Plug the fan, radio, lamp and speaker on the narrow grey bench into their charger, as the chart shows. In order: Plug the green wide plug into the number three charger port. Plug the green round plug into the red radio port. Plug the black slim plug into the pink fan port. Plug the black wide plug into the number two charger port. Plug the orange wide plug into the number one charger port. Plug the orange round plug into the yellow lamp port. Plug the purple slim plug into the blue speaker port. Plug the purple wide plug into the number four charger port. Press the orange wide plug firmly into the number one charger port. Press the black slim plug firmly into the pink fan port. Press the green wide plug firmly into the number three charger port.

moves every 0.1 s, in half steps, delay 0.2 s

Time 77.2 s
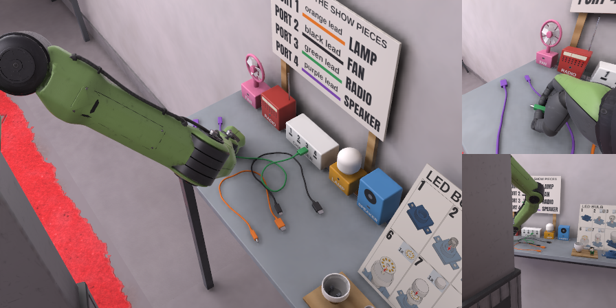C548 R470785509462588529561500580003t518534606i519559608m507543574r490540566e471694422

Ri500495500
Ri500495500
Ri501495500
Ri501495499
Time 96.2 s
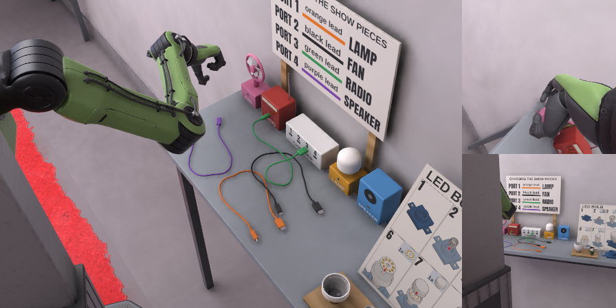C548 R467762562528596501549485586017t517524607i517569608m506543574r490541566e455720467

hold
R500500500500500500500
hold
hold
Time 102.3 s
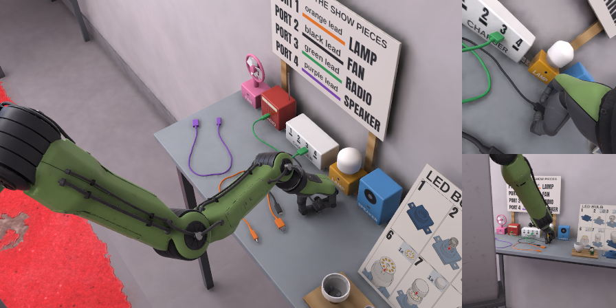C548 R532785455507599484592499538010t517529607i517565608m506543574r490541566e461720397

Rt500502500i500495501
Rt500503500i500496501
Ri500500501
Rt501502498i501498498m500500499
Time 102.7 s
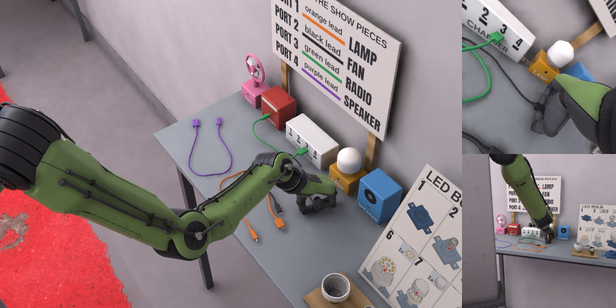C548 R532785455507599484592499538006t517531607i518560608m506543574r490541566e461720397

Rt501506496i501494496m500500497r500500497
Rt501508495i501491495
Rt501507497m500500497
Rt501508496i502491496m500500497r500500497
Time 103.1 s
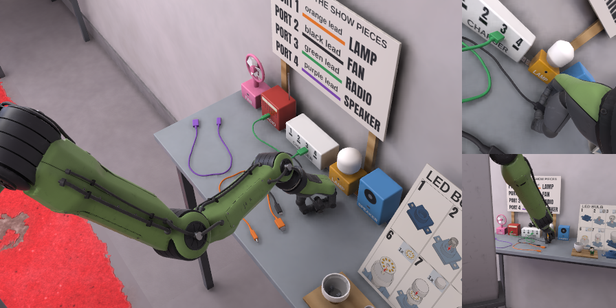C548 R532785455507599484592500538005t518532606i518560607m506543572r490541564e460720397

Rm500500497
Rt500508496m500500497r500500497
R502502496
R510500482496502498500m500500497r500501497
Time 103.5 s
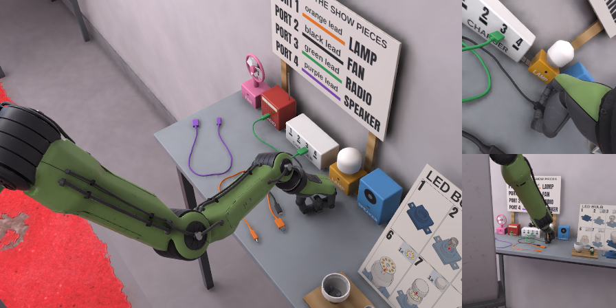C548 R532785455507599484592500538005t518532606i519560607m506543568r490541561e460720397

R520496463493504497500
R530492445489504495500t500506497i501492497m500500497r500501497
R537490435487504494500t500503498i500494498m500500497r500501498
R539488430485504494500t500502499i500495498m500501498
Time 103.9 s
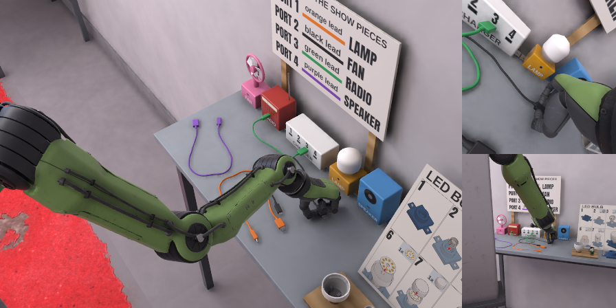C548 R536785448508597479593500536004t518532606i519560608m506544565r490542557e462718394

R539486430485504494500
R536486431485504494500
R536480431485504494500
R530464441483504493500
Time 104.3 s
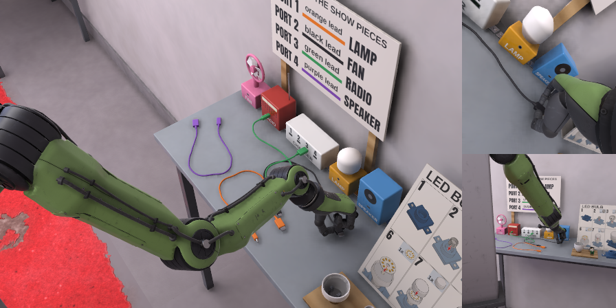C548 R544782432512594469594499533005t518532607i518560608m506544563r490542556e466715387

R520446454486502492500
R506428472493502486500
R495420487501500483500
R487418499503498482500t499503498
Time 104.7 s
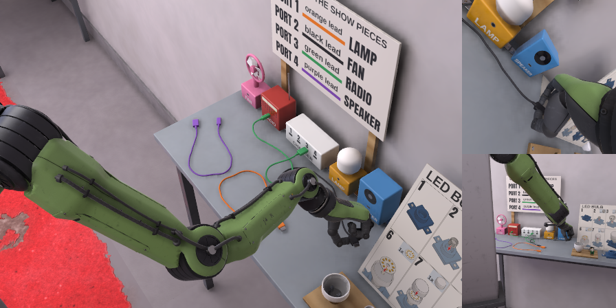C548 R549771422518590460595495532005t518532607i518560608m506544563r490542556e470710378

R486420503502500486500t499504498i501494497r500501500
R488420503494504489500t500505497i502493496
R489420504488508493500t500506497i501492496
R489418504485510495500t501507496i502491495m500501499
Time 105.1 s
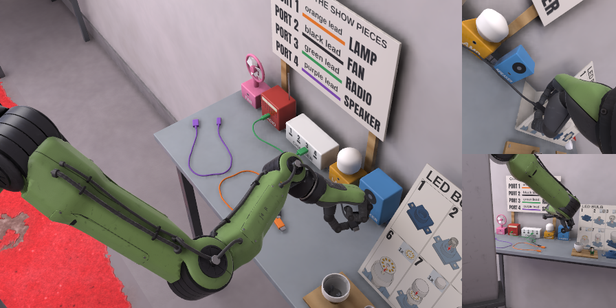C548 R546753422528587460594484532005t517532606i518560608m506544563r490543556e473703369

R488418503484510497500i502490495
R488418503483510499500t500508496i502490495
R488420502484510502500
R491434500488510502500
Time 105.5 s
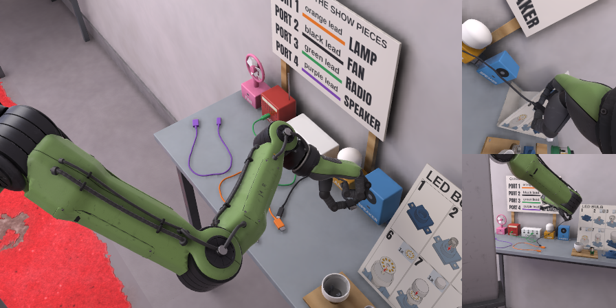C548 R544736422527582449595485527005t518532606i519560608m506545562r490543556e477699372

R494454499493506501500
R498476499t500506497i501491495
Rt500503498i501494497r500500499
R499498497500502500500t500502498i501495497
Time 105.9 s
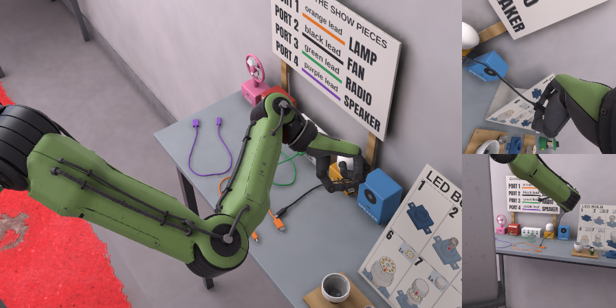C548 R542725422524579443596488523005t517532607i518560608m506545562r490543556e479697375

Rm500500501r500499500
Rr500500501
Rt500502499
hold
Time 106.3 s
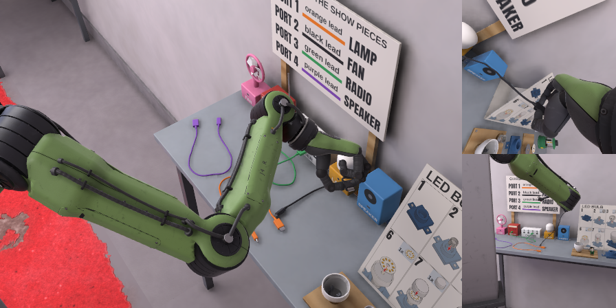C548 R542725422523579443597488523006t518532606i518560608m506545563r490543556e480697375

hold
R494496513507508503500
R485494529515516506500
R471490551518508508500
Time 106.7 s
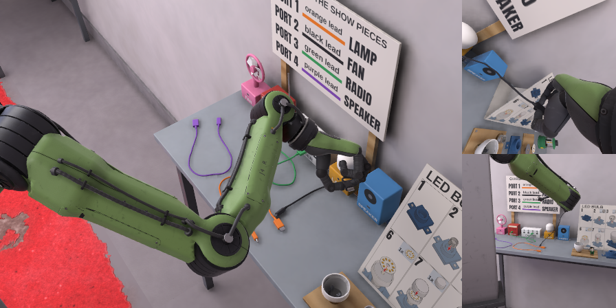C548 R542725423521580444597488520006t518532607i518560608m506545563r490543556e479698377

R460486568516494509500
R454482576514486508500
R453482578514482508500
R455484579514480508500
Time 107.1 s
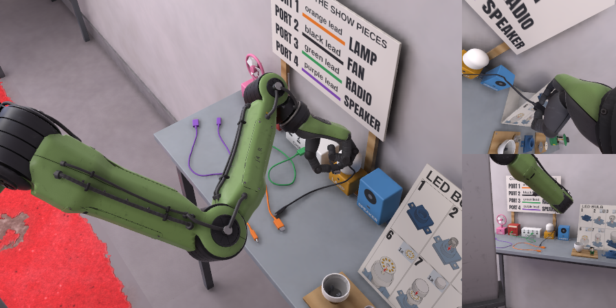C548 R534722436516588455598492520006t518532607i518560608m506545563r490543556e478702387

R455488579514482508500
R452492580515482511500
R449498578515480511500
R446504575513482510500
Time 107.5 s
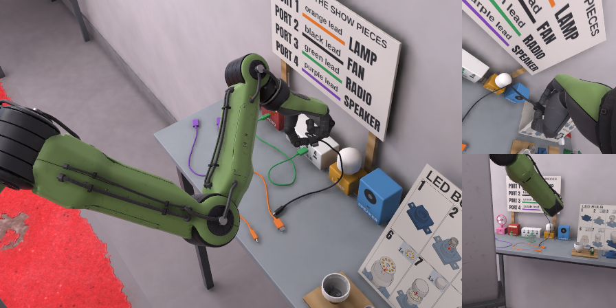C548 R525720454516593467594496533006t518532607i518560608m506545563r490543556e474707398

R446508575515482511500
R444512574515482511500
R443518571513482510500
R441522570513482510500
